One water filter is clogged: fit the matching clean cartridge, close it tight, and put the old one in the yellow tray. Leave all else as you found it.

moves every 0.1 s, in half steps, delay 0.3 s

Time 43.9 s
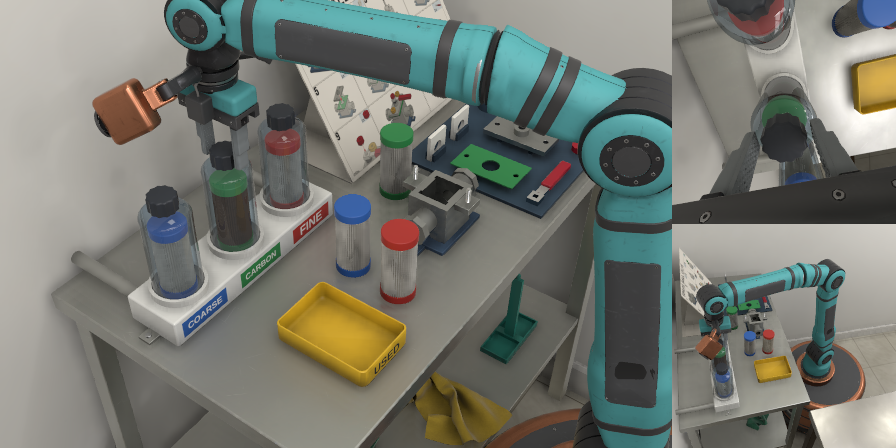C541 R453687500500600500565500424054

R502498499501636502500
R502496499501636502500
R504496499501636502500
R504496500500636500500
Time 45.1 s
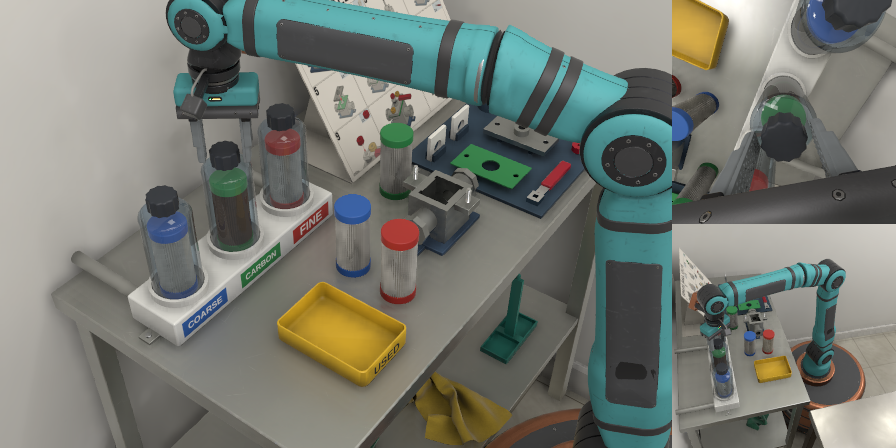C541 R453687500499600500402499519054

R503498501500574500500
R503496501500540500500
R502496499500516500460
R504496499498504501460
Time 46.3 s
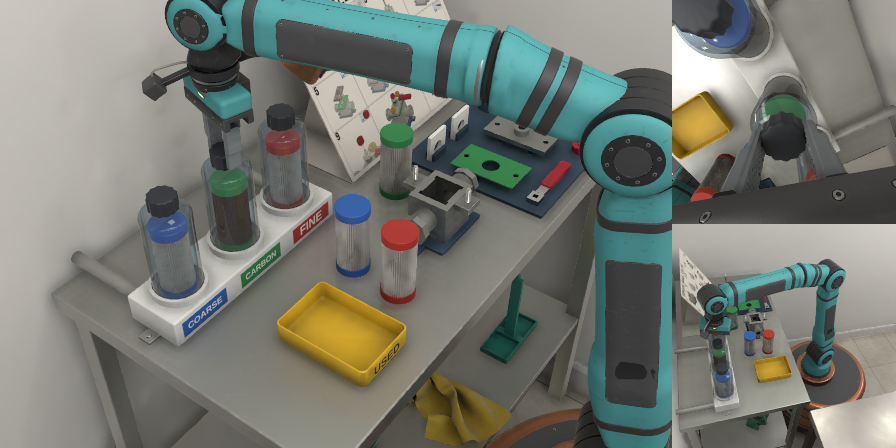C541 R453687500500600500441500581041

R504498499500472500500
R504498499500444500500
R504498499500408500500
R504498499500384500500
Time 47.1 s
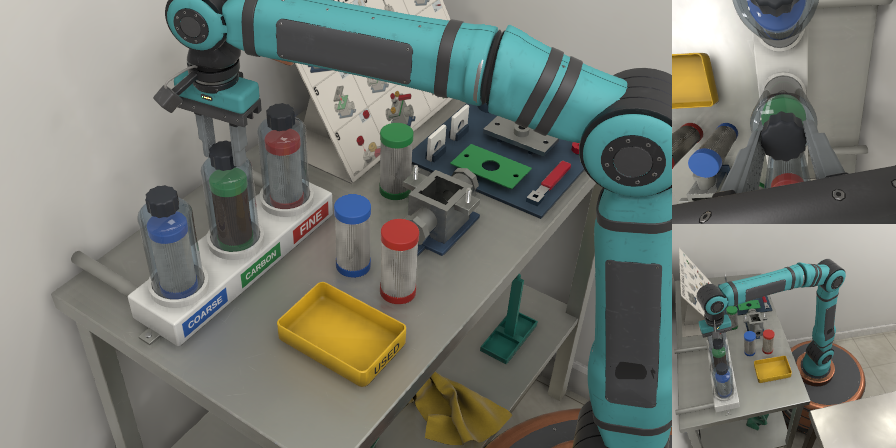C541 R453687500500600500404500527041

R504498499502364499500
R504498499502364499500
R504498499502362499500
R504498500502362499500
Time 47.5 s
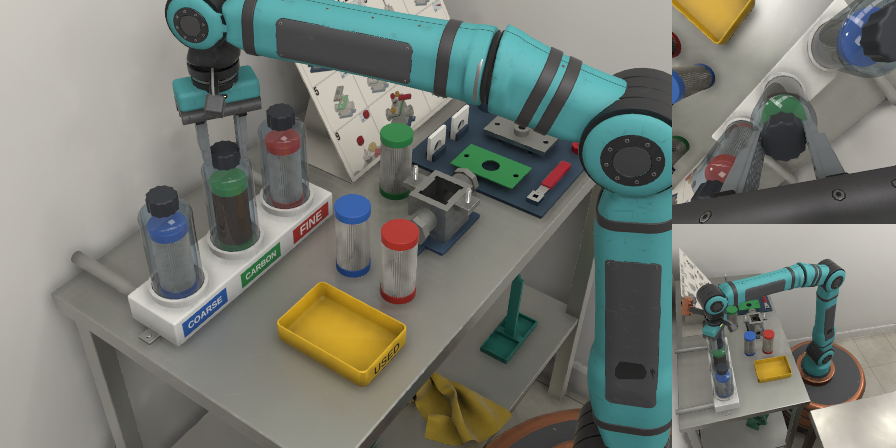C541 R453687500500600500415500448041

R504498500502362499500
R504498500502364499500
R504498500503362501500
R504498500503362501500
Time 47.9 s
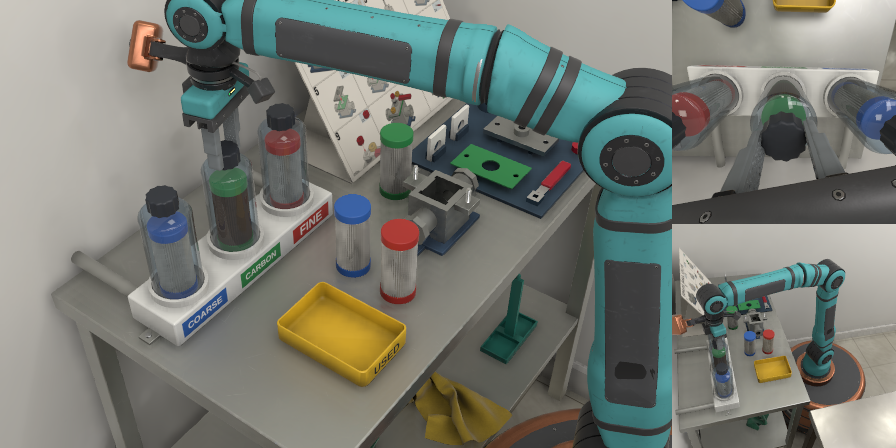C541 R453687500500600499481499402041

R504498500503362501500
R504498500503364501500
R504498500503364501500
R504498500501364502500
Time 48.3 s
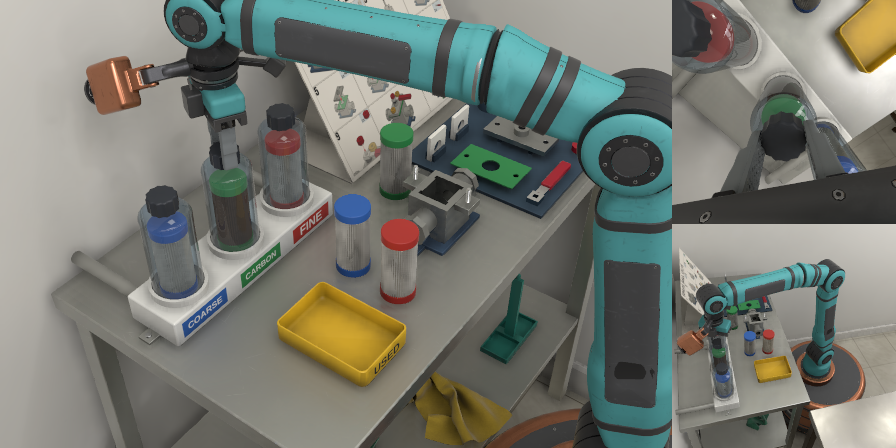C541 R453687500500600499560499420041

R504498500501368502500
R504498500501392502500
R504498500501420502500
R504498500501456502500
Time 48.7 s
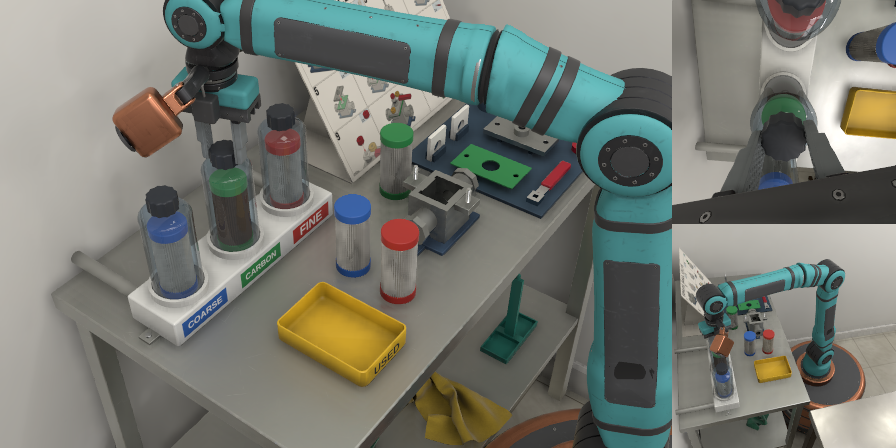C541 R453687500501600500599499488041

R503498501501480502514
hold
hold
hold
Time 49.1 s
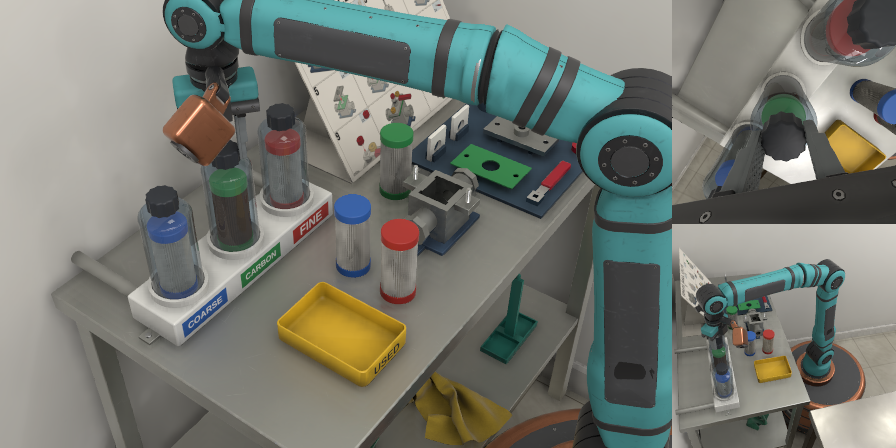C541 R453687500501600500597499523053

R504498499501506502500
R504496499500528500500
R504496499500558500500
R502496499500592500500
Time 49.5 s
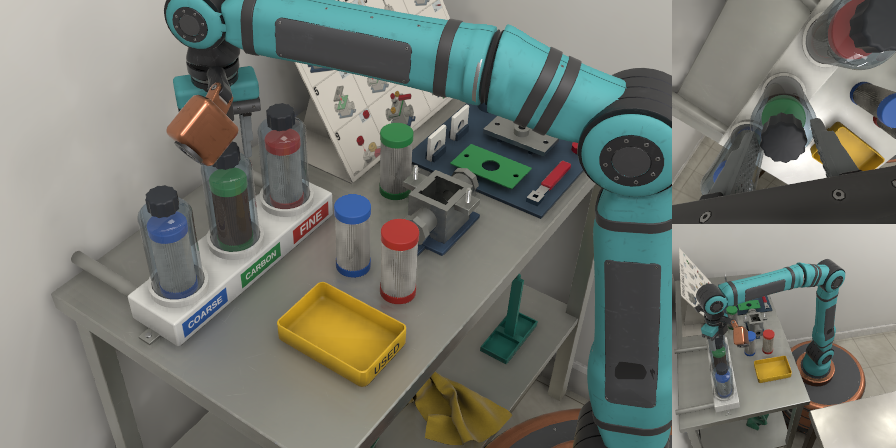C541 R453687500500600500597500523055

R502498499500616500500
R502498499501630502500
R503498501501634502500
R504498500501636502500
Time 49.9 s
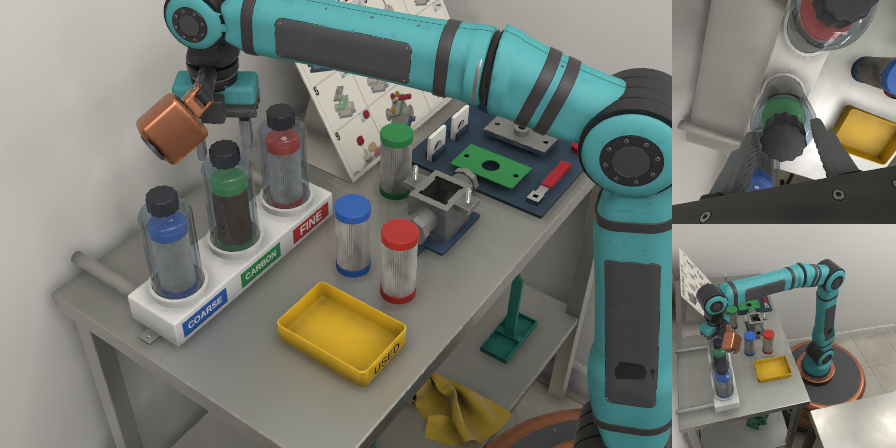C541 R453686500501600500597499476055

R504496500499636503500
R504496499501636502500
R504496499501636502500
R502498499500636500500
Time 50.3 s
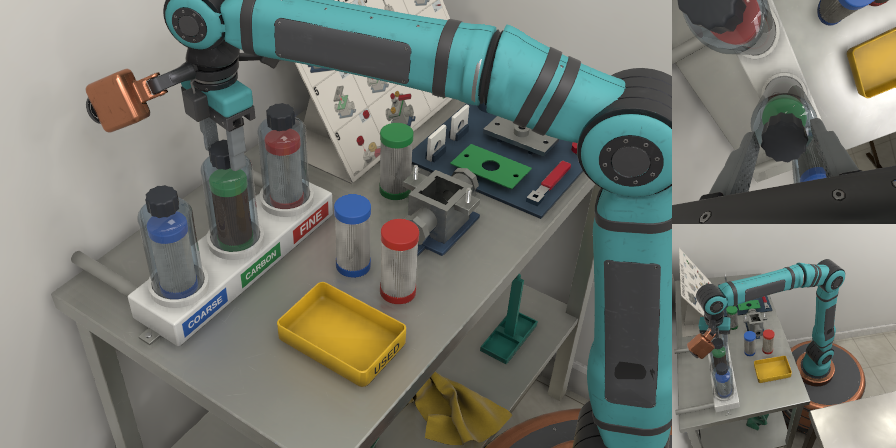C541 R453687500500600500549500413055

R502498499500636500500
R502498499500636500500
R504496499500636500500
R504496499500636500500
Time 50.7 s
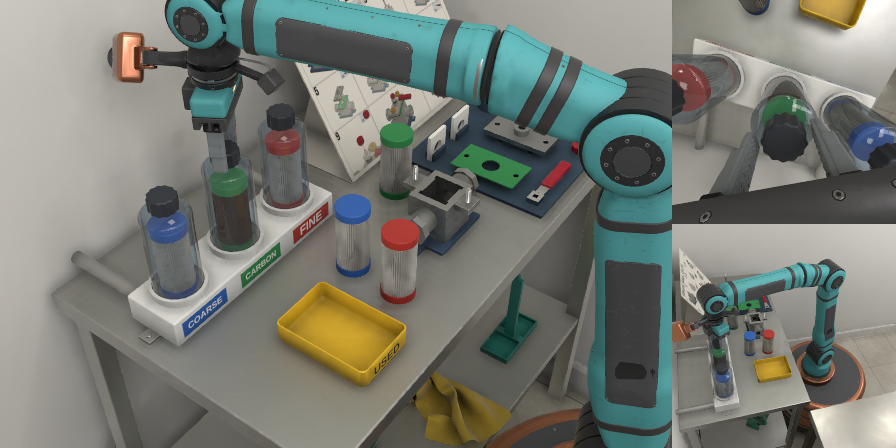C541 R453687500500600500468500405055

R504496500500636500500
R502498499500636500500
R502498499500636500500
R502498499500636500500
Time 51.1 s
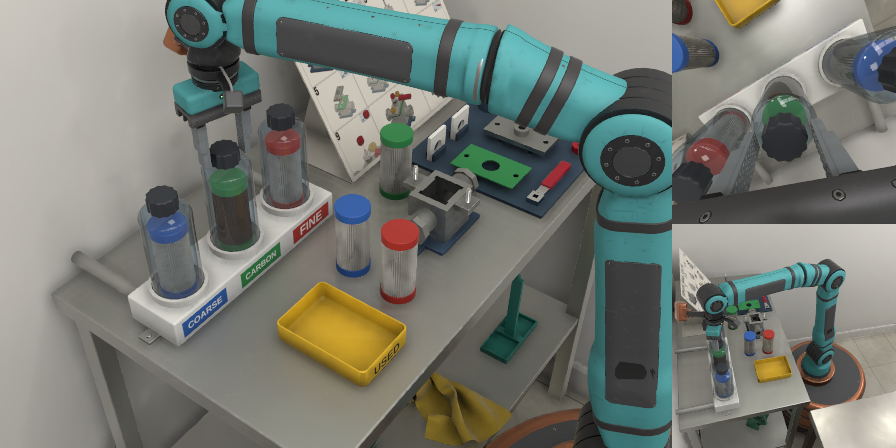C541 R453686500500600499409499459055

R503496501499634498500
R504496500499626498500
R504498499499604498500
R504498499500574500500
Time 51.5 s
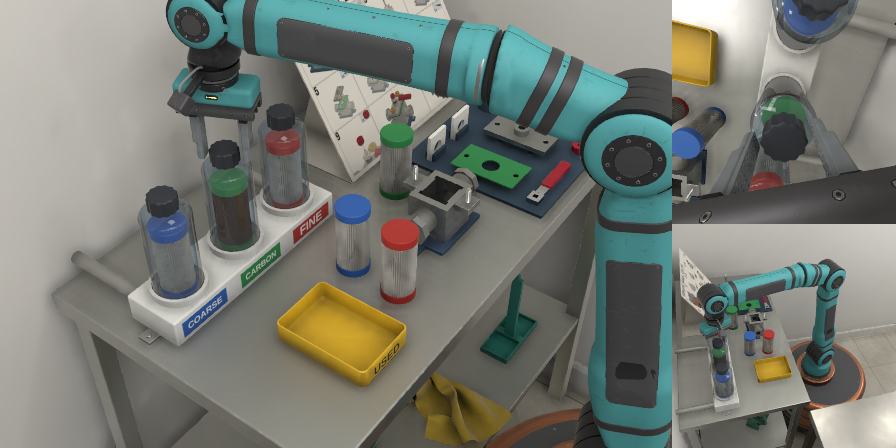C541 R453687500499600500408499539055

R502498499500540500500
R503496501500516500460
R503496501500504500460
R504498499500500500460
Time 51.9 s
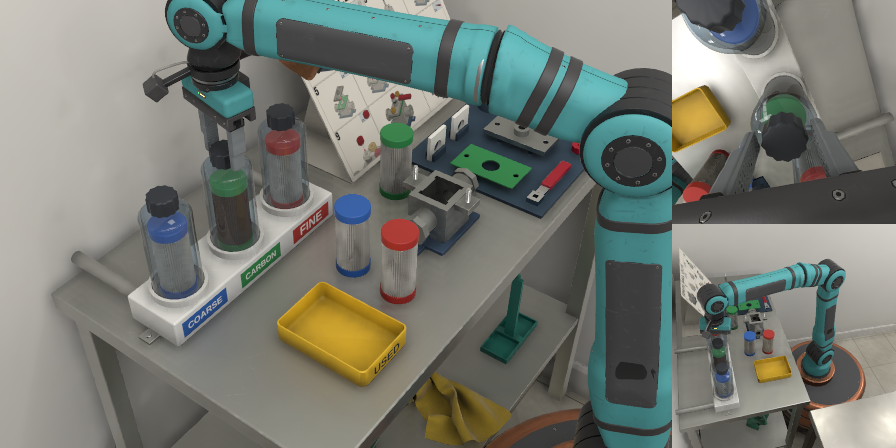C541 R453687500500600500439499579055

R504498499500500500490
R504498499500500500490
R504498499500500500490
hold
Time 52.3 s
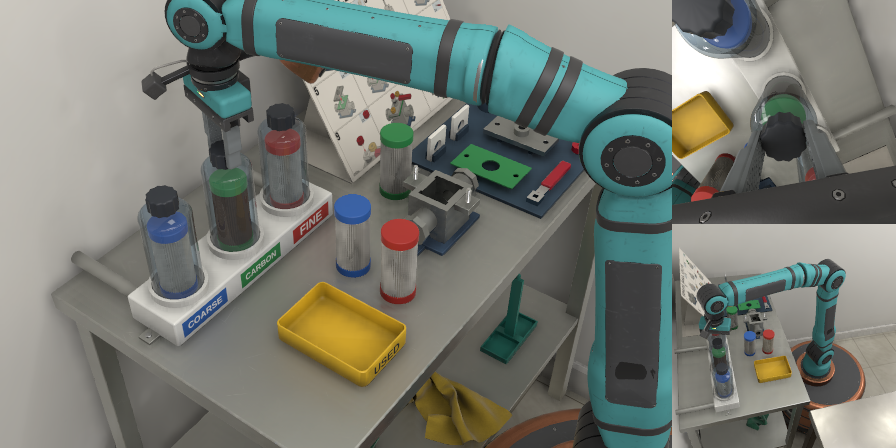C541 R453687500500600500441500581041

hold
hold
hold
R504496499500474500500
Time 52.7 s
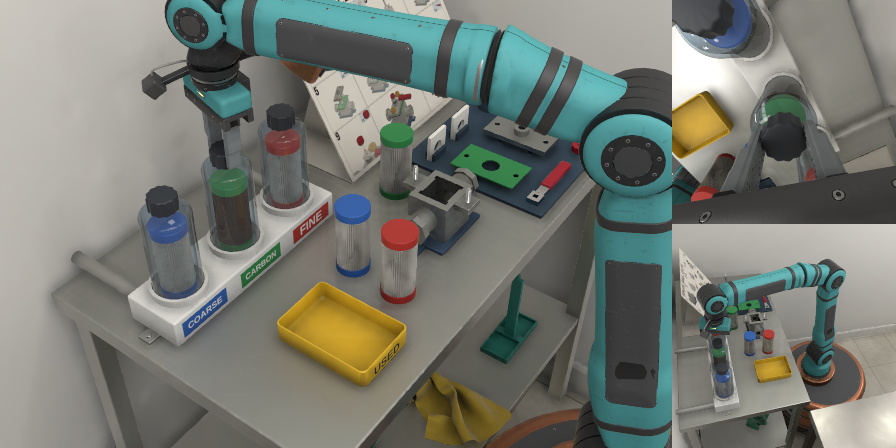C541 R453687500500600500441500581041

R504496499500444500500
R504496499500408500500
R504494499500384500500
R504494499500368500500
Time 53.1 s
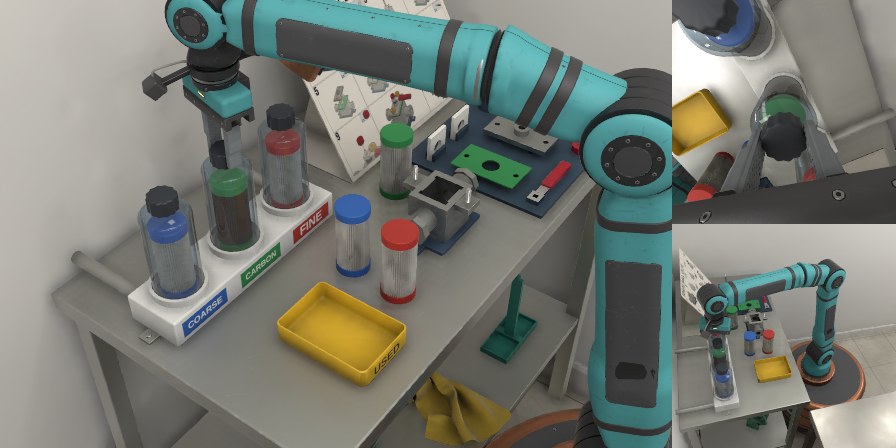C541 R453687500500600500431500572041

R504492499500364500500
R504492499500362500500
R504492499502364499500
R504492499502362499500
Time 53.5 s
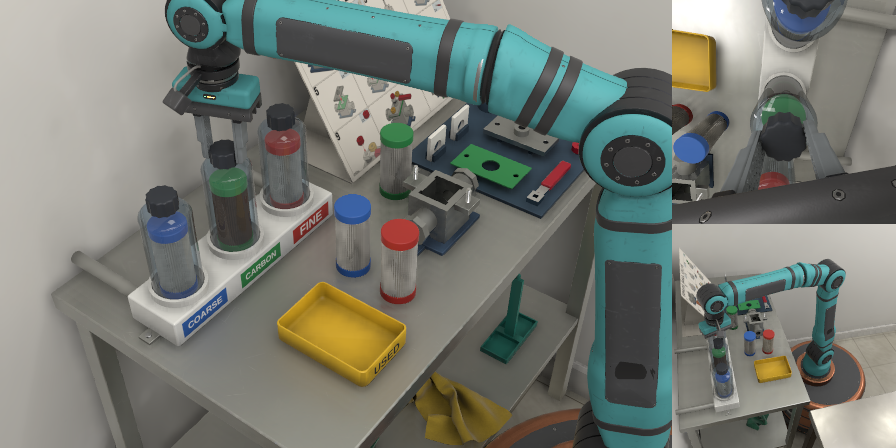C541 R453686500500600500400500507041

R504492499502362499500
R504492500502362499500
R504492500502364499500
R504492500503364501500
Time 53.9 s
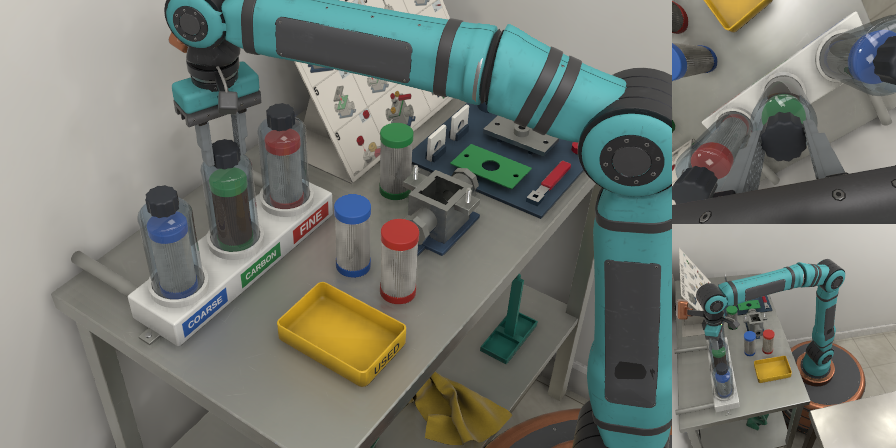C541 R453686500500600499428500431041

R504492500503364501500
R504492500503364501500
R504492500503362501500
R504492500501362502500
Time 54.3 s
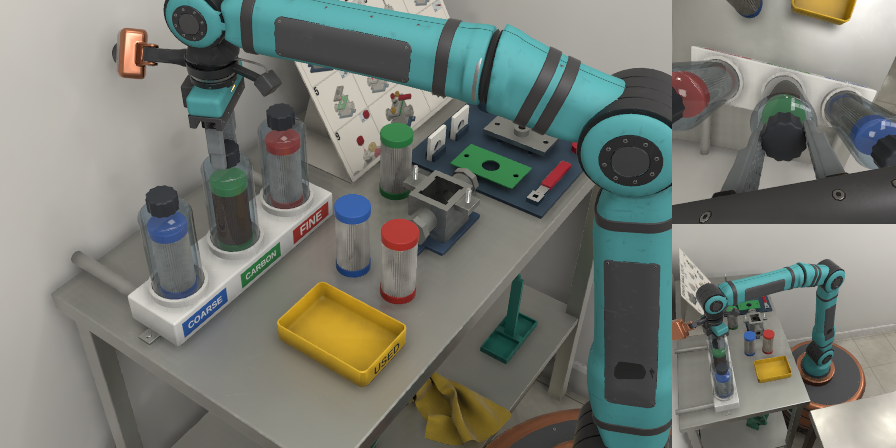C541 R453686500500600499502499400041

R504492500501364502500
R504492500501364502500
R504492500501364502500
R504492500501368502500
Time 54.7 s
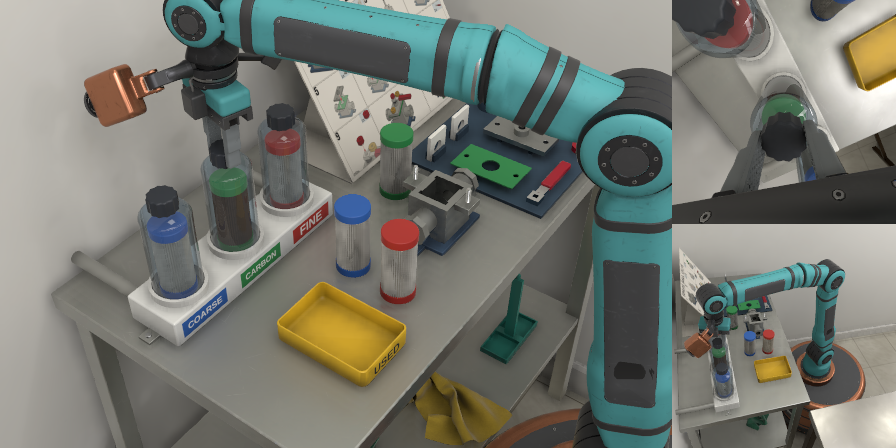C541 R453686500501600500575499434041

R504490500501392502500
R504490500501422502500
R502492499500458500500
R500496500500482500500
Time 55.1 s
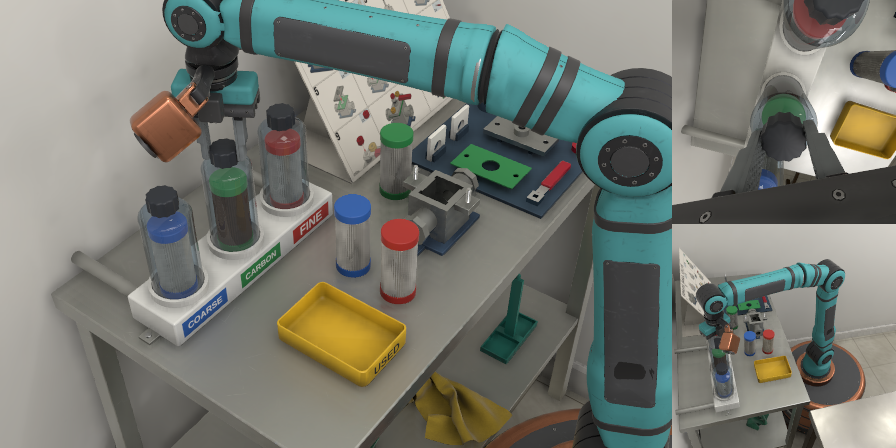C541 R453686500500600500600500505041

hold
hold
R504490499
R504466499500502500500
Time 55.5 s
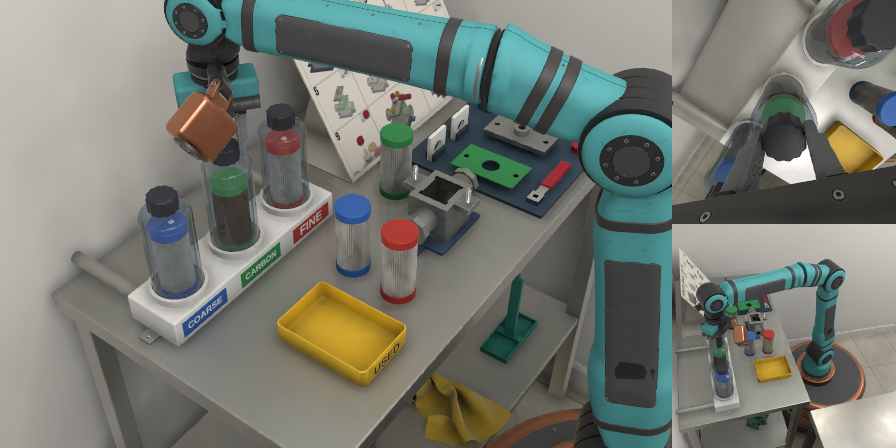C541 R453685500500600500597500524041

R504434499500506500500
R504402500500518500500
R503386501500530500500
R503386501500536500500
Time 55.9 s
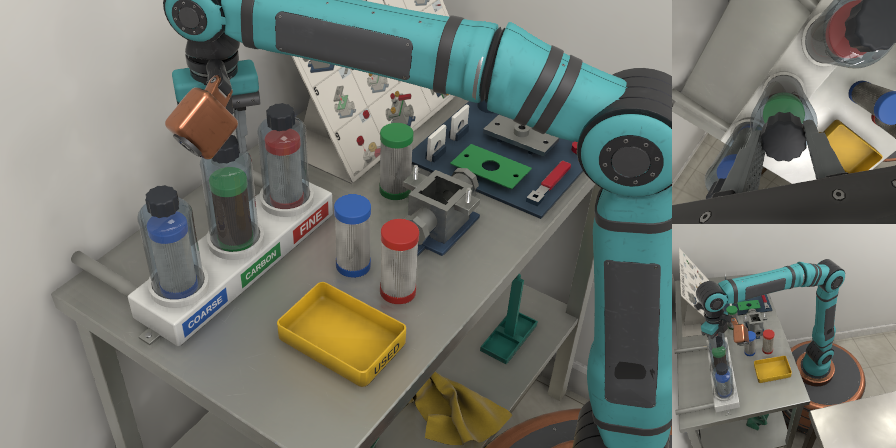C541 R453681500500600500597500523041

R504396499500538500500
R506408493501538502500
R509420486501538502500
R520442464501540502500
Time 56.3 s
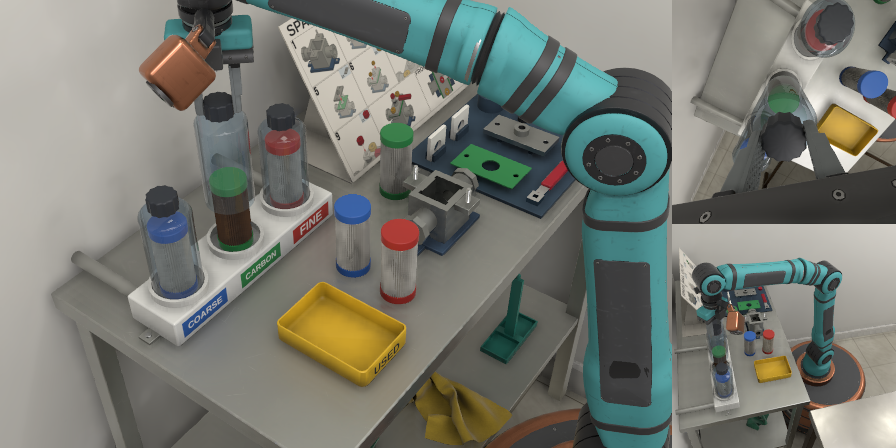C541 R453662500500600500600500503041

R532466440500546500500
R543484408500556500500
R544494384500568500500
R527496367501576502500
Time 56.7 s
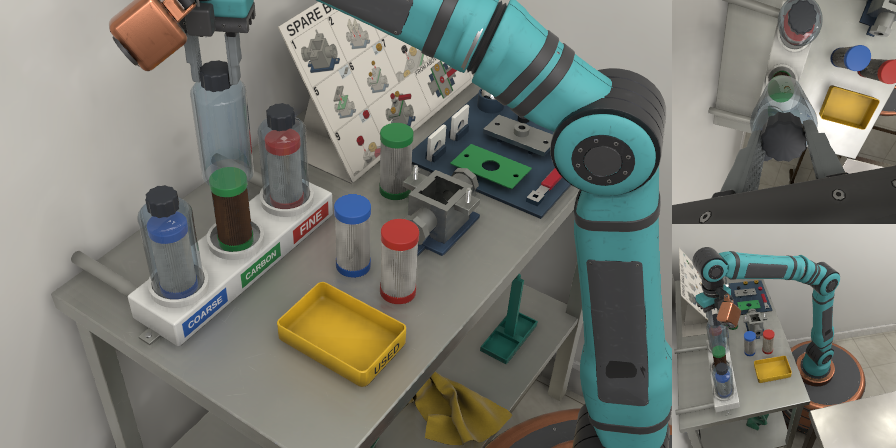C541 R455651495500600500598500478041

R505500360499582503500
R481514365498584501500
R471536376498584501500
R473574410498582501500
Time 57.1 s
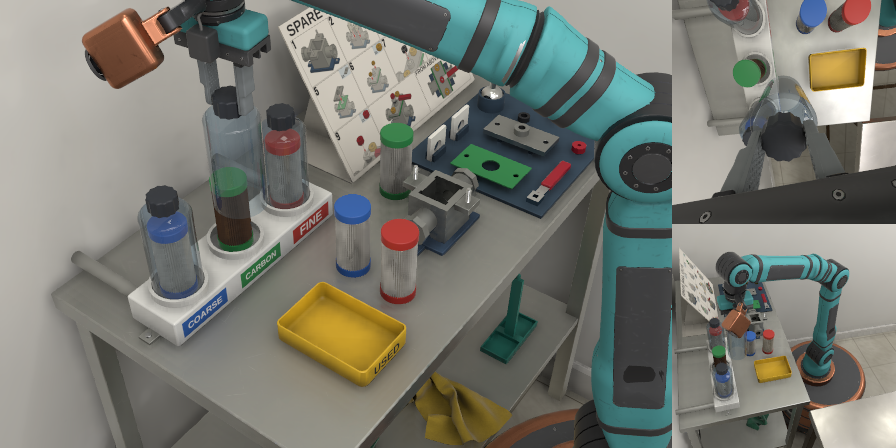C541 R460651473500600501579501439041

R482608445498578501500
R494630474498574501500
R499636492500568500500
R503630497501558502500
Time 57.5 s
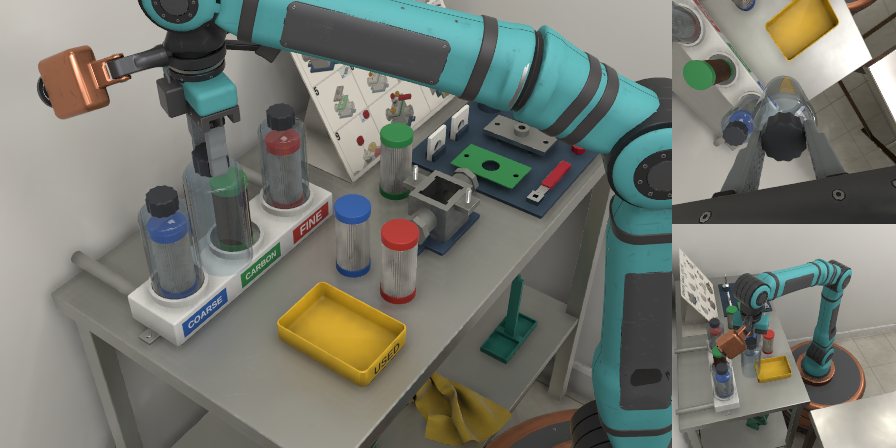C541 R455662456500600500540500408041

R502620499501546502500
R504602500500532500500
R503582501500522500500
R503560501
